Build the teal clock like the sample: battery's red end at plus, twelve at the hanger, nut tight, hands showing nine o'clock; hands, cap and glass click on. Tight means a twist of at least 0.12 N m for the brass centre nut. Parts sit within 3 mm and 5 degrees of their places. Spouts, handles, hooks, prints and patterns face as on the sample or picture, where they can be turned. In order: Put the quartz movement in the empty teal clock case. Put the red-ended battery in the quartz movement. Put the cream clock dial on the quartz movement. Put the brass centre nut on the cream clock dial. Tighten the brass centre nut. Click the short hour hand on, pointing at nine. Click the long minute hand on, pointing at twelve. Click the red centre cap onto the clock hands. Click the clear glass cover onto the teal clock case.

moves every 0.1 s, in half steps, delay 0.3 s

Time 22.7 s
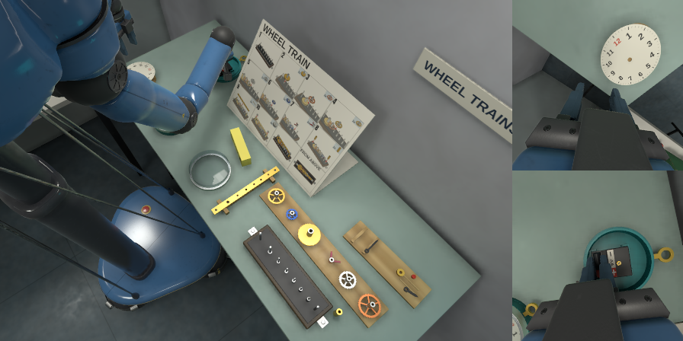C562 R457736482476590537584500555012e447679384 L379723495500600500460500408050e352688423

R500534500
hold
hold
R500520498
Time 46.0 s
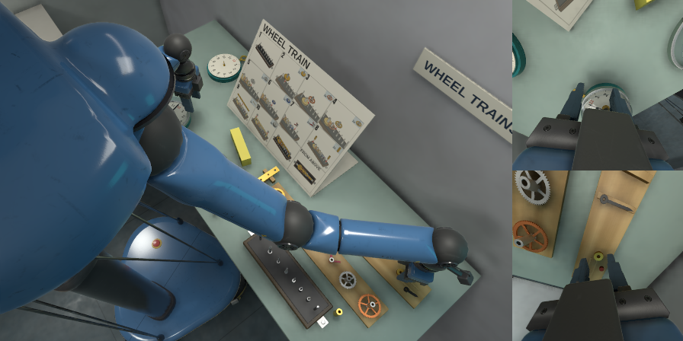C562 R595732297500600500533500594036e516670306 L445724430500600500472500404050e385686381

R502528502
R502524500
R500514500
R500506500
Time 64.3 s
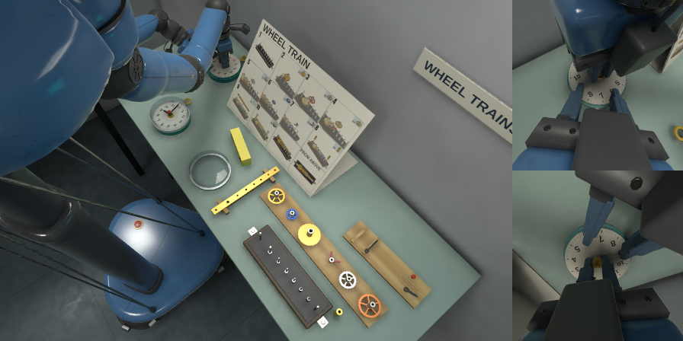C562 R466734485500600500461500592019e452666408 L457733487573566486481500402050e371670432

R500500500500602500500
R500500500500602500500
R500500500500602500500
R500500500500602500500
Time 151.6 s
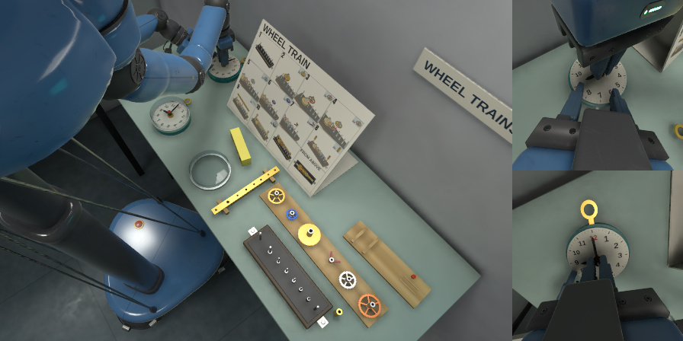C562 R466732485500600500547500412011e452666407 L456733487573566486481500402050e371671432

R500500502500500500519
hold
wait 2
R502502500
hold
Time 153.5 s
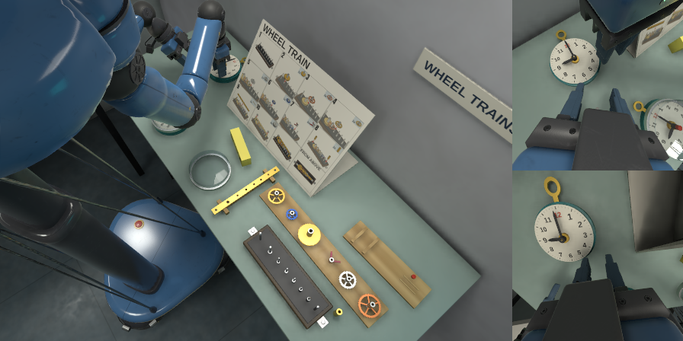C562 R465724463500600501553501415030e449681386 L443722471559580489482500402050e361683414

R508500398498490500500 L455502445502500516500
R505500413498492500500 L469500461501500512500
R504500433500494498500 L481500476
R505500455
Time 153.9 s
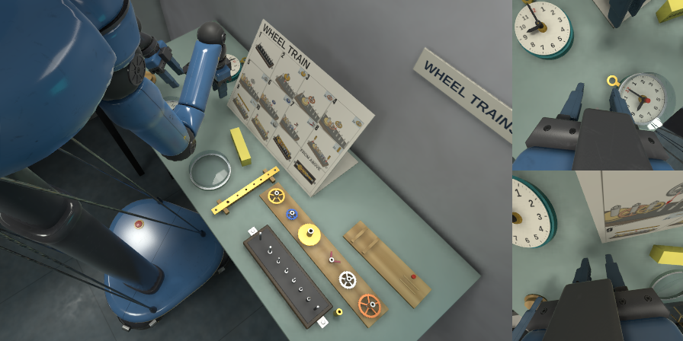C562 R466724440500600501559501419030e446687366 L429723454545589492481500402050e351688399

R503500473498498500500 L498502498
hold
R500500498
hold
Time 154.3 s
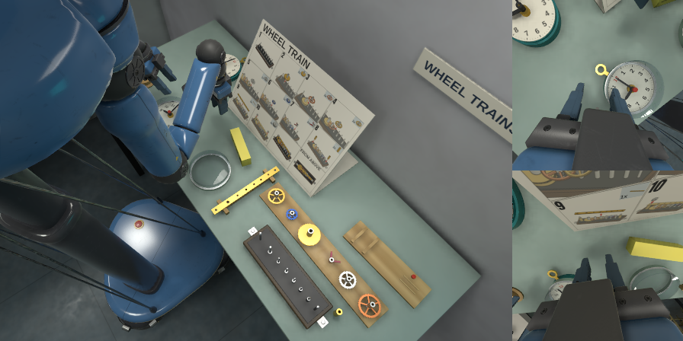C562 R467724424500600501563500422030e442689352 L424723448541591493482500402050e348689395

hold
hold
L500500500500500502500
L502500500
hold
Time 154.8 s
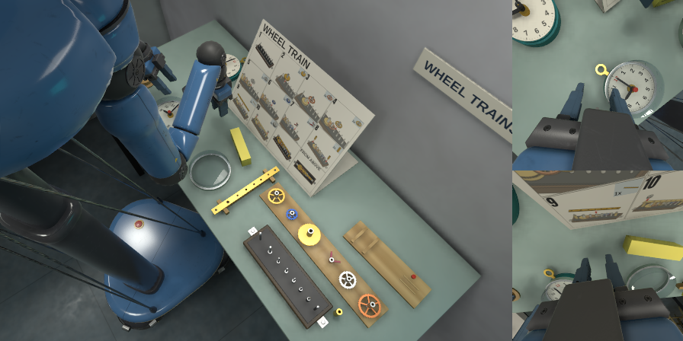C562 R468724423500600500563500422030e442689351 L424723448541591492481500402050e348689395

hold
L500500500
hold
hold
B498495495
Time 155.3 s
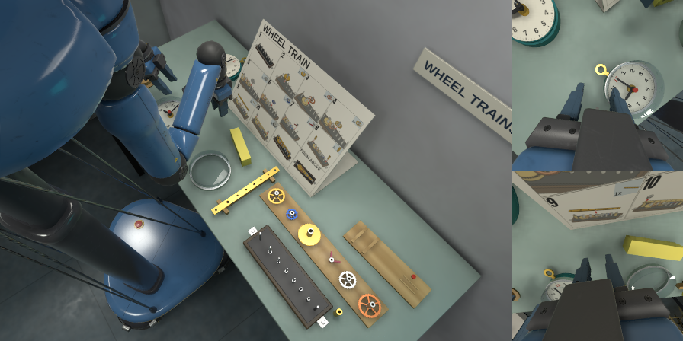C562 R468724423500600500563500422030e442689351 L424723448540591492481500402050e348688395

B496486487
B493476478
B490468471
R509502493 B488462465
B486458461
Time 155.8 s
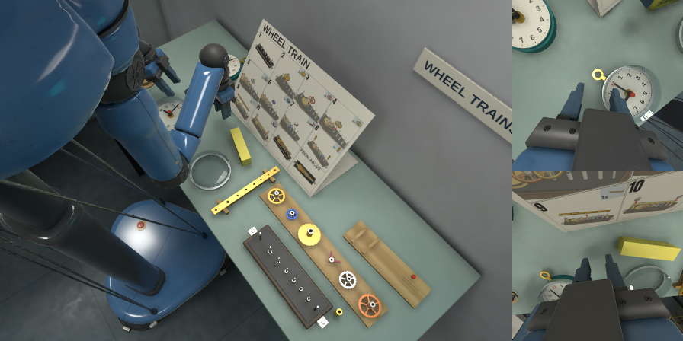C562 R474724417501600499560499420030e446689346 L431723444540591491478500402050e355688393

B486457459
B486457459
B487460461
B488464465
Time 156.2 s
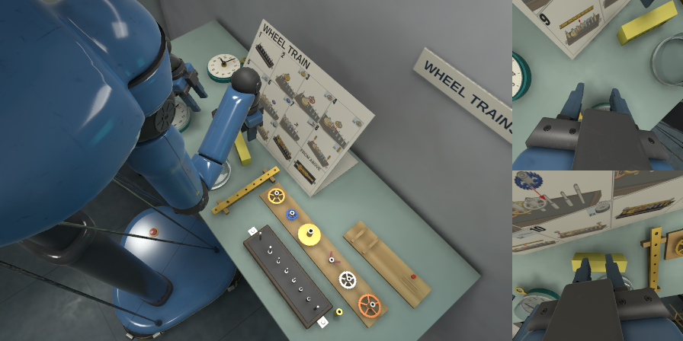C562 R494724396500600500552500414030e457689332 L455723427538591487468500405050e369688387

B490471472
B493479479
B496488488
hold
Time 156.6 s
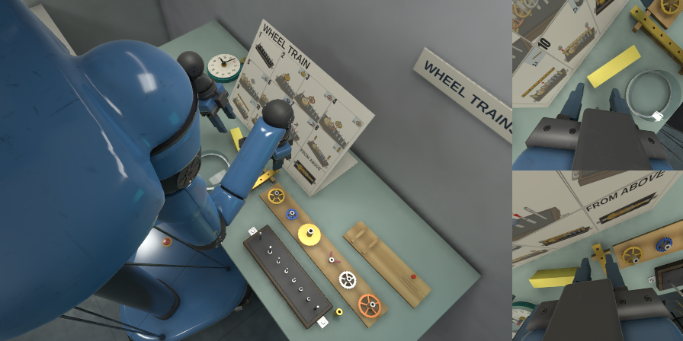C562 R513724371500600500542500409030e469689311 L477723406536592483458500409050e388688376

hold
hold
hold
hold
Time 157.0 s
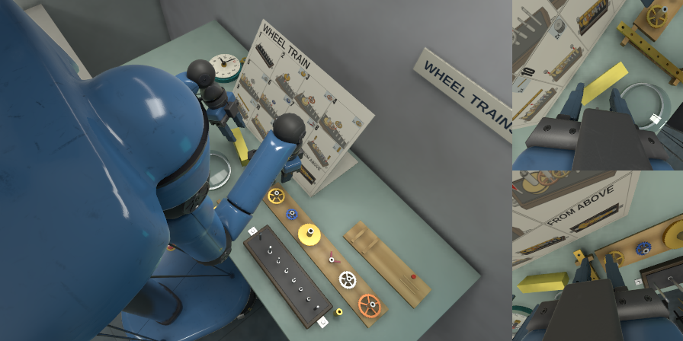C562 R517724364500600500539500408030e472689303 L482723400536592482455500411050e394688371

hold
hold
hold
hold
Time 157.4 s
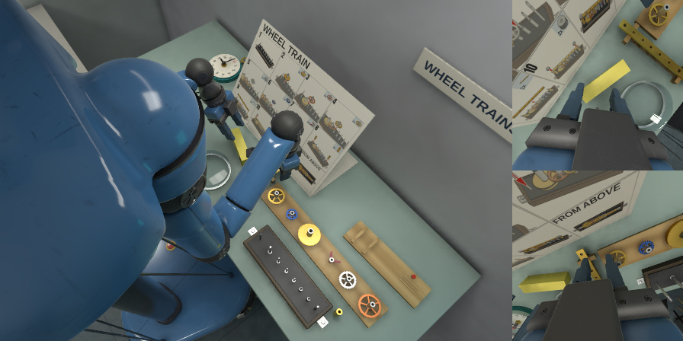C562 R517724365500600500539500408030e472689303 L482723401536591482455500411050e394688372

hold
R511500491
R526500479500498500500
R546500462500496500500
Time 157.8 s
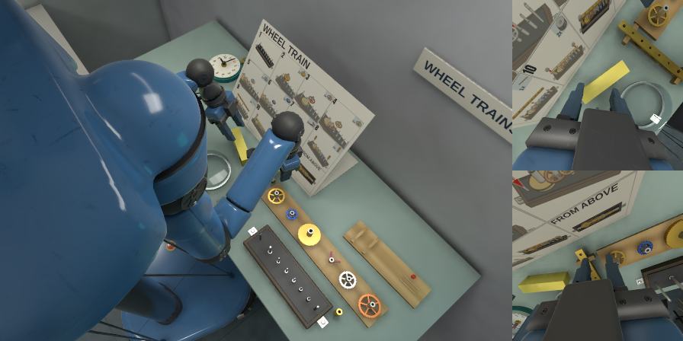C562 R517724365500600500539500408030e472689303 L482723401536591482455500411050e394688371

R562500448500494500500
R575500440500492500500
R583500435500492498500
R585500433500492498500
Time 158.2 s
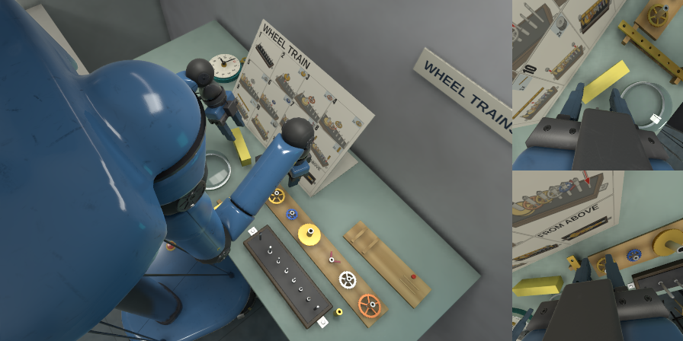C562 R526724357499600500542500409030e473689303 L482723401536591482455500411050e394688371

R584500431498492500500
R586500431498492498500
R586500431500492498500
R584498431500492498500
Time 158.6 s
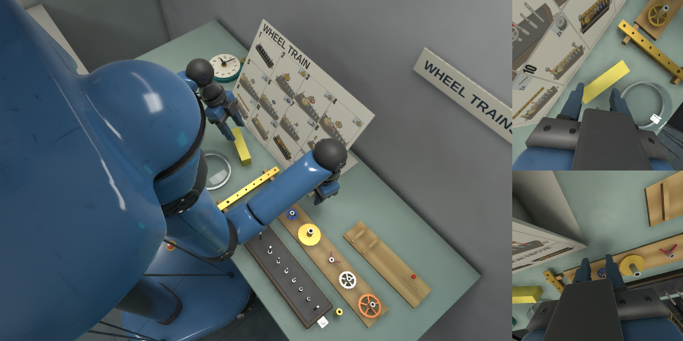C562 R542724345499600501546501411030e476689304 L482723401536591482455500411050e394688371

R584498431498492498500
R584500431498492498500
R586500431500492500500
R587500433500492500500
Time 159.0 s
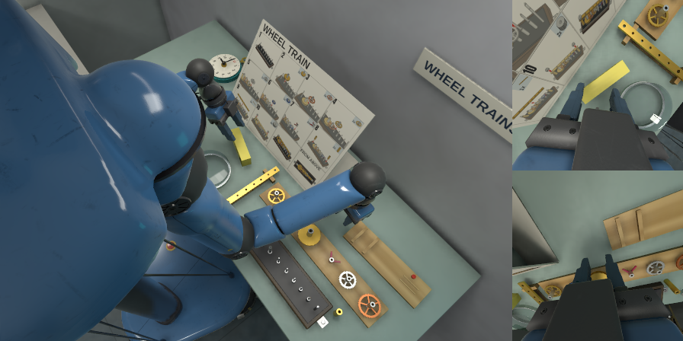C562 R560724330500600501552501414030e486688306 L482723401536591482455500411050e394688371

R587498433498492498500
R584498431498492498500
R584498431500492498500
R583500433500492498500
